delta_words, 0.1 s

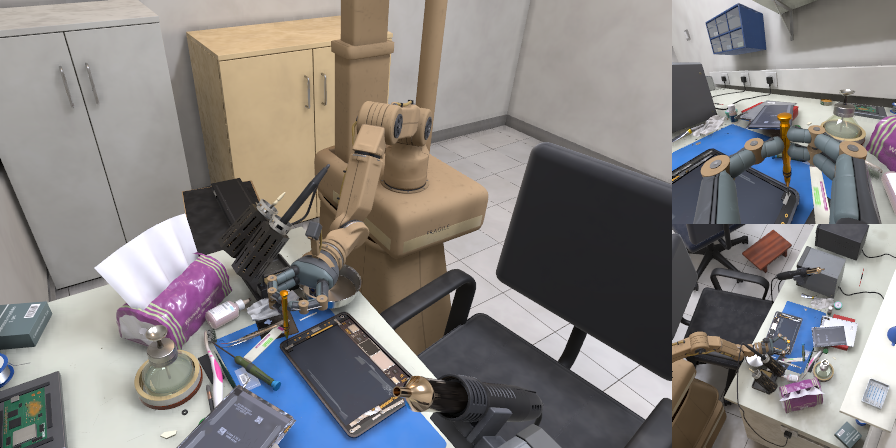R -76 494 518, -44 -1 -90, -90 1 44, 2, tips 0 -7 107, 10 9 110, -10 9 110. Camera 1337, 0 55 83, 100 0 0

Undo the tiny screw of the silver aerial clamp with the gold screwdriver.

R right 1 down 1 ccw 5 close 2t500515483i500489495m500488494
